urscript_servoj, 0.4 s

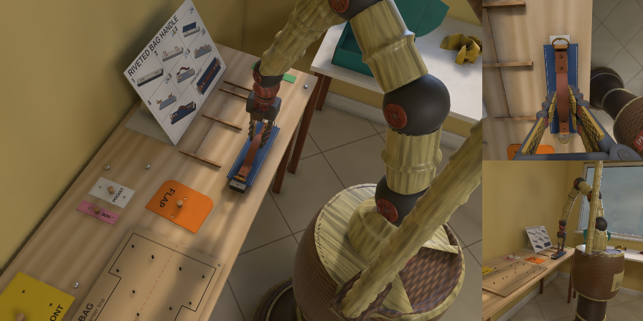R joints 9 21 27 108 0 24 -123, 510 -78 83, 0 0 -100, -92 -39 0, 25. Torso joints 266. Base. Camera -32 624 1172, 38 -45 -81, -69 -72 7
servoj([0.1655, 0.3730, 0.4679, 1.8814, 0.0068, 0.4185, -2.1455])
rq_move(207)
set_torso([0.266])
set_base([0.000, 0.000, 0.0000])

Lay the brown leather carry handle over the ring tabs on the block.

servoj([0.1655, 0.3843, 0.4754, 1.8768, 0.0079, 0.4021, -2.1465])
rq_move(227)
